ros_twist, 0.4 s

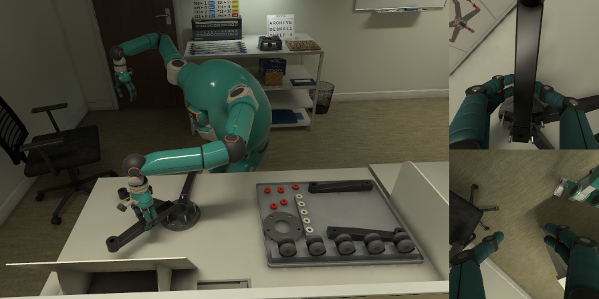R 284 -472 193, 1 0 -100, -35 94 0, 67, tips 0 -43 145, 12 41 147, -12 42 147. L 617 315 93, 6 0 -100, 14 -99 1, 26, tips 0 22 145, 12 -21 146, -12 -21 146. Base. Camera 857 1049 872, -52 -64 -56, -76 65 -3

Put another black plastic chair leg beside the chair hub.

right_twist: {linear: {x: 0.000, y: 0.000, z: 0.000}, angular: {x: 0.00, y: 0.00, z: 0.00}}
right_gripper: {position: 0.067}
right_thumb: {thumb_x: 0.000, thumb_y: 0.000, thumb_z: 0.000}
right_index: {index_x: 0.000, index_y: 0.000, index_z: 0.000}
right_middle: {middle_x: 0.000, middle_y: 0.000, middle_z: 0.000}
left_twist: {linear: {x: 0.010, y: -0.006, z: -0.037}, angular: {x: 0.09, y: -0.06, z: 0.00}}
left_gripper: {position: 0.011}
left_thumb: {thumb_x: 0.000, thumb_y: 0.000, thumb_z: 0.000}
left_index: {index_x: 0.000, index_y: 0.000, index_z: 0.000}
left_middle: {middle_x: 0.000, middle_y: 0.000, middle_z: 0.000}
cmd_vel: {linear: {x: 0.000, y: 0.000}, angular: {z: 0.000}}
